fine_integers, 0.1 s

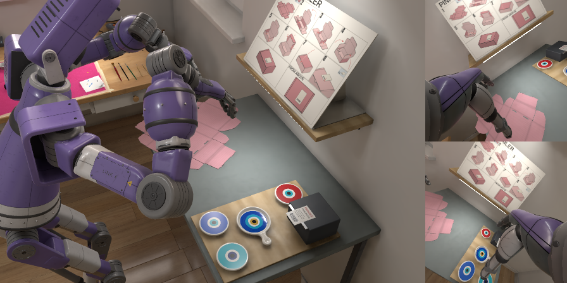R 414 -253 1217, 0 0 -100, 100 0 0, 96, tips 15 -12 123, 21 106 124, 4 106 125, -13 107 122. L 480 72 1119, 1 -9 -100, -99 13 -2, 72, tips 15 12 123, 15 -106 124, 6 -44 75, -10 -40 66. Base. Camera 45 -1029 1891, 33 67 -66, 90 -44 0
41375,-25315,121729,22218,22204,43,9600,1493,-1205,12306,2111,10565,12424,394,10633,12532,-1255,10668,12163,47961,7155,111882,20322,-23288,1161,7191,1516,1230,12299,1546,-10555,12377,601,-4368,7466,-969,-4020,6590,0,0,0

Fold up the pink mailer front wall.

41374,-25316,121709,22220,22206,39,9600,1492,-1200,12307,2112,10562,12425,393,10631,12533,-1256,10666,12164,48082,5274,108860,19397,-23694,2094,7216,1508,1202,12308,1538,-10567,12395,588,-4362,7454,-966,-4021,6581,-16,20,-3
